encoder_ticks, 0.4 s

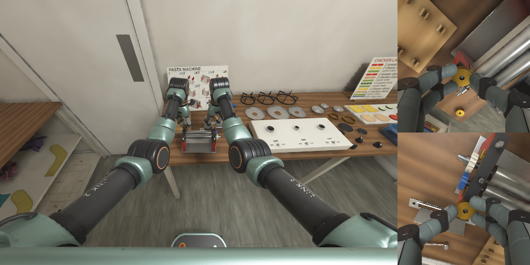R joints 57 -16 47 -9 -104 -107, 656 -85 131, 1 0 -100, -47 88 0, 15, tips 0 -16 145, 12 15 146, -12 16 146. L joints 56 -16 47 -9 -104 55, 653 80 130, 0 0 -100, -73 -69 0, 14, tips 0 16 145, 12 -16 147, -12 -14 146. Torso joints 772. Base. Head 0 49. Camera 134 0 671, 65 0 -76, 0 -100 0
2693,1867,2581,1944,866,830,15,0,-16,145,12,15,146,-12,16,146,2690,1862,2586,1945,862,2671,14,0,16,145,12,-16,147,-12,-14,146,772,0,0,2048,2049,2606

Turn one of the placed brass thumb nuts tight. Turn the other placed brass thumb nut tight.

2688,1866,2590,1944,862,1448,0,0,4,135,12,2,140,-12,1,141,2690,1863,2586,1945,862,2050,0,0,-4,135,12,2,139,-12,0,140,773,0,0,2048,2050,2605
